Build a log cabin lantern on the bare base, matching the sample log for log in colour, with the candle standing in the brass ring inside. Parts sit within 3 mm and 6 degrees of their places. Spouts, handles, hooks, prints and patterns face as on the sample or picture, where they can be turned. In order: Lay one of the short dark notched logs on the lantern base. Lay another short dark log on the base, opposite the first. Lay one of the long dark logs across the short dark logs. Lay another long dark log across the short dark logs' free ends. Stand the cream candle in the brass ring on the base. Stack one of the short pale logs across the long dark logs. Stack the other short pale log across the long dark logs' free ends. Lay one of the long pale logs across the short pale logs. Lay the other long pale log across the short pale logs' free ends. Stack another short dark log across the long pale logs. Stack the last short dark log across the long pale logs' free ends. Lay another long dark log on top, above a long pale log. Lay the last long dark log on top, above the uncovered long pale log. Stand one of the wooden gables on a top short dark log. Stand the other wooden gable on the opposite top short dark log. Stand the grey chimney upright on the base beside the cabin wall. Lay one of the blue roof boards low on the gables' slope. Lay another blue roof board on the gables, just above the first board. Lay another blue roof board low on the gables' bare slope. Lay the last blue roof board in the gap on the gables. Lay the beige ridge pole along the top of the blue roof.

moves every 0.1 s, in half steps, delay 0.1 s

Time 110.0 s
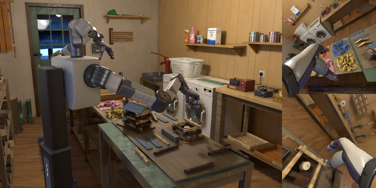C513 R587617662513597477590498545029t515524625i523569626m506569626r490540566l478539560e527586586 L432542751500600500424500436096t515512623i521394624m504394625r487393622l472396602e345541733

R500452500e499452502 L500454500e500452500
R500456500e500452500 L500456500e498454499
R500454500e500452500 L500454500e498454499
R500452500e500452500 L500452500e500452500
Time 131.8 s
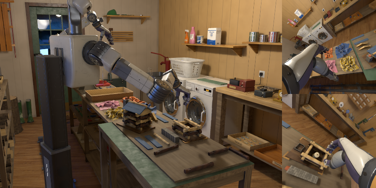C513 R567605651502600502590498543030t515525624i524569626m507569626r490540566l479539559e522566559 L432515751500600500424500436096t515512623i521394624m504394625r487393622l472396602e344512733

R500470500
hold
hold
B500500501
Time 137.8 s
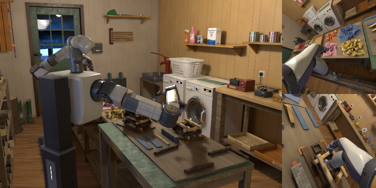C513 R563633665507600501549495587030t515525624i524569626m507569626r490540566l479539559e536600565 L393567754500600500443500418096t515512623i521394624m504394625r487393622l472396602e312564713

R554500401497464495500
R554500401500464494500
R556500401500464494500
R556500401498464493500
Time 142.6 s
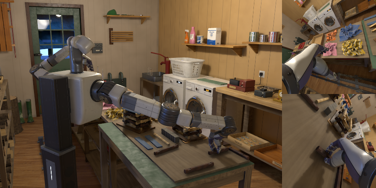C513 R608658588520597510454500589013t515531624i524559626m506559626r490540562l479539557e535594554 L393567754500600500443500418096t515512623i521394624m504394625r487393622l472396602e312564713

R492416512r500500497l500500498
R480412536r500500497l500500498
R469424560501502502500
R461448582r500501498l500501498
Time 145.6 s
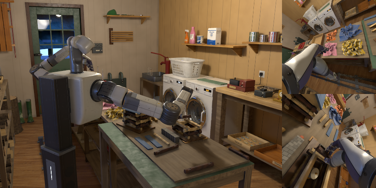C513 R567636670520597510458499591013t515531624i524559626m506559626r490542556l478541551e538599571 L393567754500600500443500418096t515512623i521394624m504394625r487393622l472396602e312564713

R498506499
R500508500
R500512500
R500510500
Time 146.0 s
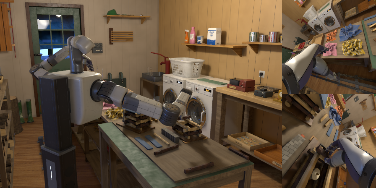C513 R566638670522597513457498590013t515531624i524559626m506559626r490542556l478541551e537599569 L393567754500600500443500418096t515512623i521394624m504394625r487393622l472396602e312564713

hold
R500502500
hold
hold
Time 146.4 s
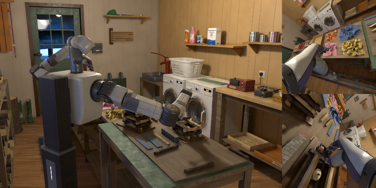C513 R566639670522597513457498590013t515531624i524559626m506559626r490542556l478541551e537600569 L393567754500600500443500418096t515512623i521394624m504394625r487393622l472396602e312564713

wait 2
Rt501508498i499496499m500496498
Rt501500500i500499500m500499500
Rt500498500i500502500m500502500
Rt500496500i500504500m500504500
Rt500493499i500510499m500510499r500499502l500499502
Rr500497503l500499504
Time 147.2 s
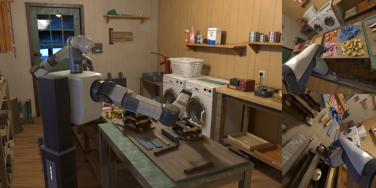C513 R566639670522597513457498590018t515528625i524561626m506561626r490542556l478541551e537600569 L393567754500600500443500418096t515512623i521394624m504394625r487393622l472396602e312564713

Rt500498500i500505500m500505500r500499506l500499503
Rl501499505
Rr500500503
Rr500500502l501499504
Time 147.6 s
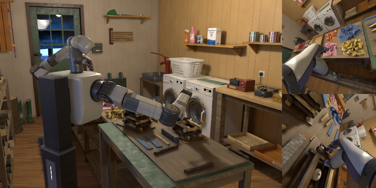C513 R566639670522597513457498590030t515524624i524569625m506569625r490540561l478540555e537600569 L393567754500600500443500418096t515512623i521394624m504394625r487393622l472396602e312564713

R500490500r500500502l500500502
R501474498r500500502
R512462487500508500500r500500502l500500501
R530460465499520502500r500500502e503468468
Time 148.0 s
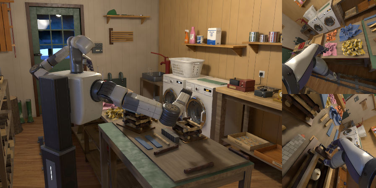C513 R566637669522597513457498590029t515525624i524569626m506569626r490540564l479539559e537599569 L393567754500600500443500418096t515512623i521394624m504394625r487393622l472396602e312564713

R546472446499528502500
R555486436499534502500
R558500433500538500500
R560504432500540500500
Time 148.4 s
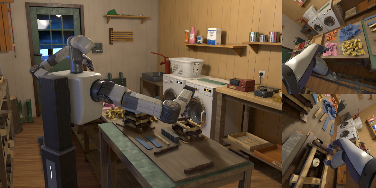C513 R574631660523597508474498596029t515525624i524569626m506569626r490540566l479539560e537593561 L392567754500600500443500418096t515512623i521394624m504394625r487393622l472396602e312564713

R560508432500538500500
R560508432499538502500
R560508432499538502500
R560506432500538500500
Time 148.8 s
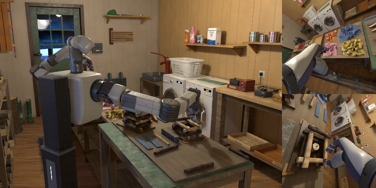C513 R587632646524597502501498600029t515525624i524569626m506569626r490540566l479539560e535588551 L392567754500600500443500418096t515512623i521394624m504394625r487393622l472396602e312564713

R558508433500538500500
R560508432500538500500
R560506432498538499500
R560508432498538501500
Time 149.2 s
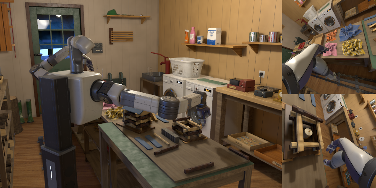C513 R600634631523597495529498596029t515525624i524569626m506569626r490540566l479539560e534583545 L393567754500600500443500418096t515512623i521394624m504394625r487393622l472396602e312564713

R560508432499538502500
R560508432500538500500
R560506432500538500500
R560508432498538499500
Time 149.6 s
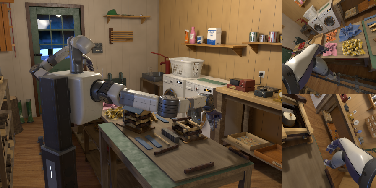C513 R612635617519597489554499584029t515525624i524569626m506569626r490540566l479539560e533581544 L393567754500600500443500418096t515512623i521394624m504394625r487393622l472396602e312564713

R560508432498538499500
R562508432498540499500
R562512432500538500500
R560520432499538502500
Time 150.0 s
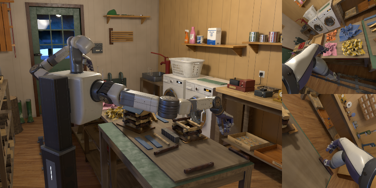C513 R625637602515597484575499567029t515525624i524569626m506569626r490540566l479539560e534583546 L393567754500600500443500418096t515512623i521394624m504394625r487393622l472396602e312564713

R554538440498534501500
R542560452498528499500
R527568470498516499500e506526531
R512558487
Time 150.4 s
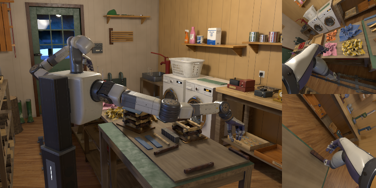C513 R635644590510598481588501547029t515525624i524569626m506569626r490540566l479539560e536589553 L393567754500600500443500418096t515512623i521394624m504394625r487393622l472396602e312564713

R504536499501502498500
R500516500
R500504500
hold
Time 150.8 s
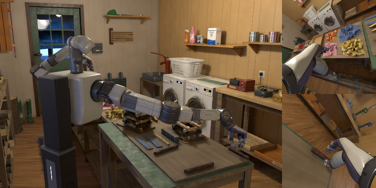C513 R637653588510598480590500544029t515525624i524569626m506569626r490540566l479539560e536592556 L393567754500600500443500418096t515512623i521394624m504394625r487393622l472396602e312564713

hold
hold
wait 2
R498518499
R498534499498500499500
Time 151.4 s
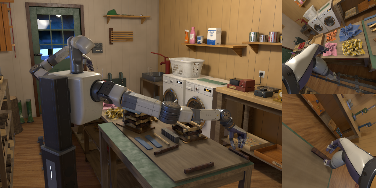C513 R637653588510598480590500544029t515525624i524569626m506569626r490540566l479539560e536592556 L393567754500600500443500418096t515512623i521394624m504394625r487393622l472396602e312564713

R498538499
R500530500
R500516500
hold
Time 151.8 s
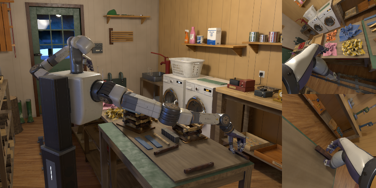C513 R637660588510597479590500544029t515525624i524569626m506569626r490540566l479539560e536595557 L393567754500600500443500418096t515512623i521394624m504394625r487393622l472396602e312564713

hold
Rt500505500i500494500m500494500
R500500500
Rt500505500i500494500m500494500
Rt500505500i500494500m500494500
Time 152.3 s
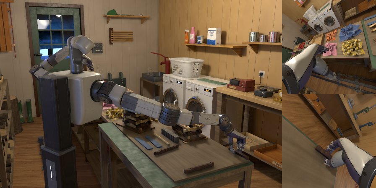C513 R637660588510597479590500544022t515528625i524565626m506565626r490540566l479539560e536595557 L393567754500600500443500418096t515512623i521394624m504394625r487393622l472396602e312564713

Rt500504500i500494500m500494500
Rt500502500i500494500m500494500
Rt501504499i499498499m500498499
Rt501511496i499497498m500497497r500500498l500500498
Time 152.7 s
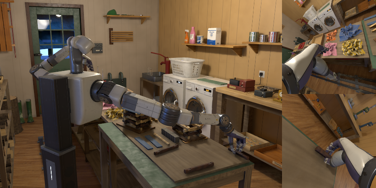C513 R637660588510597479590500544015t515530625i524559626m506560626r490540566l479539560e536595557 L392567754500600500443500418096t515512623i521394624m504394625r487393622l472396602e312564713

Rt502517494i499495497m500495496r500500497
Ri499493498l501500497
R500496500t501514496i499492498m499493497r500500497
R498482501500498500500r500500497l501501497
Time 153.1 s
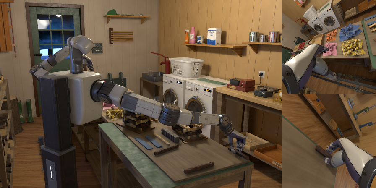C513 R637660588510597479590500544013t515532624i524560625m507560625r490540564l478539558e536595557 L393567754500600500443500418096t515512623i521394624m504394625r487393622l472396602e312564713

R495464505500496500500i498492497m499492497r500500497
R483452516500486500500r500500497l500500498
R467448528500474500500m500493497r500500497l500500498
R454456537500464500500
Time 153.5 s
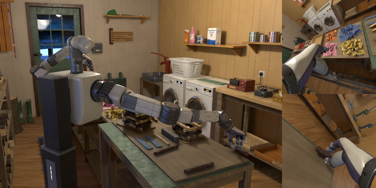C513 R635654589511597480588500548013t515532624i524560625m506560625r490540560l479540555e535592554 L393567754500600500443500418096t515512623i521394624m504394625r487393622l472396602e312564713

R449466542500462500500r500501498l500501498
R448474546502460501500
R450478546501460502500
R450480546501460502500r499501499l500501499
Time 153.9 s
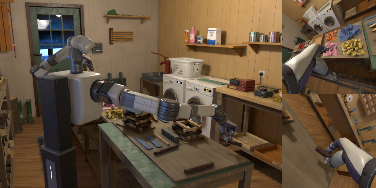C513 R625647598516597483572500569013t515532624i523560625m506560625r491541558l479541552e533585545 L392567754500600500443500418096t515512623i521394624m504394625r487393622l472396602e312564713

R450482546500460500500
R450482544500460500500
R450482544502462501500r500501499l500500499
R450482544501462502500
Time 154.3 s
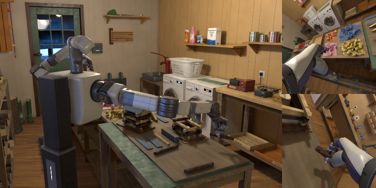C513 R615643607520597488550500587013t515532624i523560625m506560625r490541557l478542552e532580542 L393567754500600500443500418096t515512623i521394624m504394625r487393622l472396602e312564713

R450482544499460502500
R450482544500460500500
R450480546502460501500
R451480542502462501500
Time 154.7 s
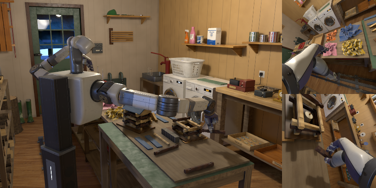C513 R605639617522597494523500597013t515532624i523560625m506560625r490542556l478542551e532579541 L393567754500600500443500418096t515512623i521394624m504394625r487393622l472396602e312564713

R450482544499460502500
R450482544499460502500
R452482545500462500500
R450484546502462501500
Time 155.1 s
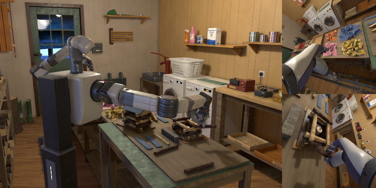C513 R595635626523597501495500600013t515532624i523560625m506560625r490542556l478542551e532581543 L393567754500600500443500418096t515512623i521394624m504394625r487393622l472396602e312564713

R450484544502462501500e509516521
R453490543499462502500e511518528
R458496538500466500500e509524527
R470512527500476500500e507520521
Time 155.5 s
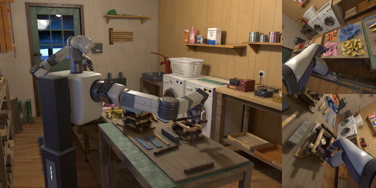C513 R586632635522597507472500596013t515532624i523560625m506560625r490542556l478542551e534585547 L393567754500600500443500418096t515512623i521394624m504394625r487393622l472396602e312564713

R483522516500486500500
R492518506499494502500
R498508501
hold
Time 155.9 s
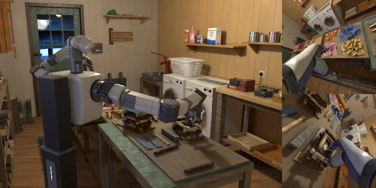C513 R580635640520597510457500590013t515532624i523560625m506560625r490542556l478542551e535588550 L393567754500600500443500418096t515512623i521394624m504394625r487393622l472396602e312564713

R500500500
hold
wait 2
R503510503
R505520504502502501500
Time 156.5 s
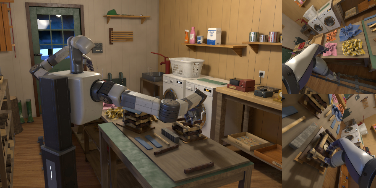C513 R580635640520598510457500590013t515532624i523560625m506560625r490542556l478542551e535588550 L393567754500600500443500418096t515512623i521394624m504394625r487393622l472396602e312564713

R503518503
hold
R499506502
R498510499
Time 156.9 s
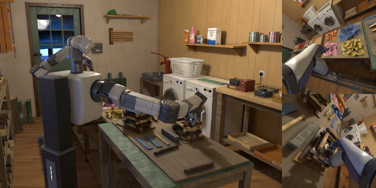C513 R580638640520597510458499591013t515532624i523560625m506560625r490542556l478542551e535589551 L393567754500600500443500418096t515512623i521394624m504394625r487393622l472396602e312564713

R500510500
R500506500
hold
hold
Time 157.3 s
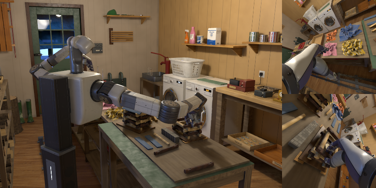C513 R580639641520597511458499591013t515531624i523559625m506560625r490542556l478542551e535590551 L393567754500600500443500418096t515512623i521394624m504394625r487393622l472396602e312564713

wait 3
Rt500507498i500497499m500497499
Rt501500500i500499500m500499500
Rt500498500i500502500m500502500
Rt500496500i500504500m500504500
Rt500493500i500509500m500509500r500499502l500499501
Rr500497503l501497503
Rt500498500i500505500m500505500r500499506l501498505
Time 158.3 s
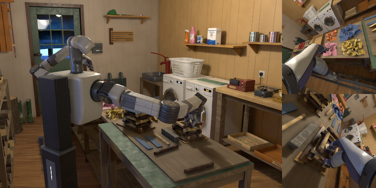C513 R580640640520597510458499591022t515527624i524564625m507564625r490542556l478541551e535590551 L393567754500600500443500418096t515512623i521394624m504394625r487393622l472396602e312564713

hold
Rr500500503
Rr500500502l500501503
R500492500r500500502
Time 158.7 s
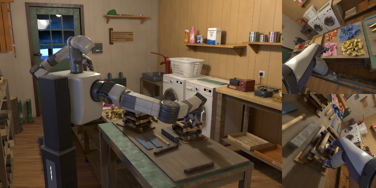C513 R580640640520597510458499591029t515525624i524569625m507569625r490541562l479539556e535590551 L393567754500600500443500418096t515512623i521394624m504394625r487393622l472396602e312564713

R500480500r500500502l500500502
R500464500r500500502l500500501
R500450500r500500502
R500456500l501500501
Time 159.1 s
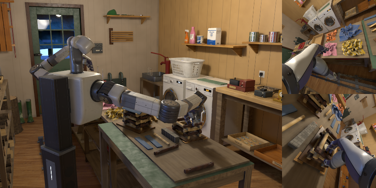C513 R580637640520597510458499591029t515525624i524569625m507569625r490540564l478540558e535589551 L393567754500600500443500418096t515512623i521394624m504394625r487393622l472396602e312564713

R500476500
hold
Rl500499501
hold
hold
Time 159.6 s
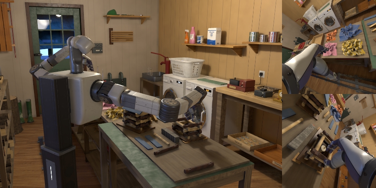C513 R580630641520597510458499591029t515525624i524569625m507569625r490540566l479539560e535588551 L393567754500600500443500418096t515512623i521394624m504394625r487393622l472396602e312564713

R500494500e501492498 L500494500e498492499
R500484500e501482498 L500484500e498484499
R500472500e499472498 L500474500e500472500
R500464500e498464499 L500464500e500464500
R500454500e500458500 L500454500e502456501
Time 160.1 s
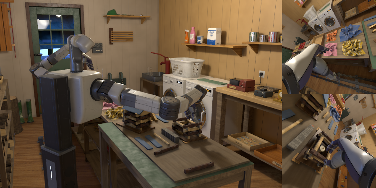C513 R580627640520597511458499591029t515525624i524569625m507569625r490540566l479539560e535584550 L393564754500600500443500418096t515512623i521394624m504394625r487393622l472396602e312561713

R500450500e500460500 L500452500e503458503
R500452500e500458500 L500452500e503458503
R500458500e500456500 L500456500e500456500
R500458500e501458498 L500458500e498458499
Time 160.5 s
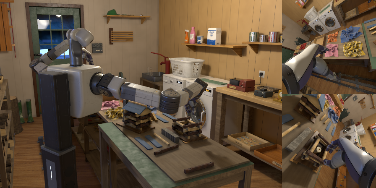C513 R580617641520597511458499591029t515525624i524569625m507569625r490540566l479539560e535576551 L393554754500600500443500418096t515512623i521394624m504394625r487393622l472396602e313553714

R500462500e499464498 L500462500e500464500
R500464500e500466500 L500464500e500466500
R500468500e500466500 L500468500e500466500
R500466500e498466499 L500466500e500466500
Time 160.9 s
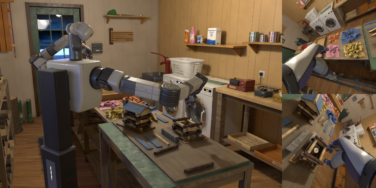C513 R580609640520597510458499591029t515525624i524569625m507569625r490540566l479539560e535568551 L392546754500600500443500418096t515512623i521394624m504394625r487393622l472396602e313544714

R500460500e498460499 L500460500e500460500
R500456500e500454500 L500454500e500454500
R500458500e500454500 L500458500e498456499
R500456500e500456500 L500456500e500456500
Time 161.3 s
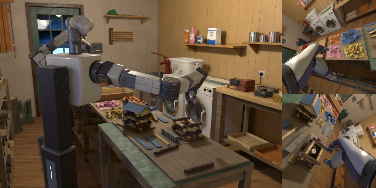C513 R580601641520597511458499591029t515525624i524569625m507569625r490540566l479539560e535560551 L393538754500600500443500418096t515512623i521394624m504394625r487393622l472396602e313536714

R500454500e500456500 L500454500e500456500
R500454500e501456498 L500456500e500456500
R500464500e500462500 L500464500e498462499
R500462500e500462500 L500462500e500460500
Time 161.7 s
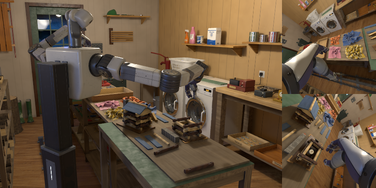C513 R580593640520597510458499591029t515525624i524569625m507569625r490540566l479539560e535550551 L393530754500600500443500418096t515512623i521394624m504394625r487393622l472396602e313527714

R500462500e500460500 L500462500e500460500
R502460501e501458498 L500460500e498458499
R500464500e500462500 L500462500e500462500
R500464500e498464499 L500464500e500464500
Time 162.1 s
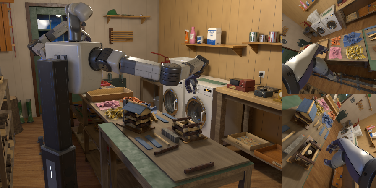C513 R580584641520597510458499591029t515525624i524569625m507569625r490540566l479539560e535542551 L393521754500600500443500418096t515512623i521394624m504394625r487393622l472396602e313519714

R500470500e498462499 L500470500e497464497
R500480500e499470498 L500480500e495472496
hold
hold
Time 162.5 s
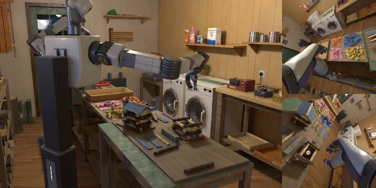C513 R580578640520597511458499591029t515525624i524569625m507569625r490540566l479539560e535535551 L393515754500600500443500418096t515512623i521394624m504394625r487393622l472396602e312512713

hold
hold
hold
hold
